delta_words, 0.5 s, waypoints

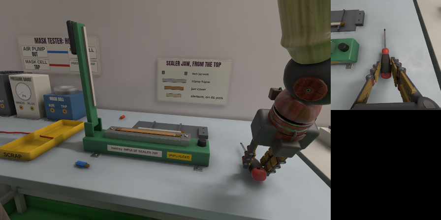R 236 251 391, 10 84 53, 98 0 -18, 32. Base. Camera 296, 1 29 96, 100 -3 0

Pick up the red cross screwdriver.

R up 3 tipaway 0 close 32 B500500500
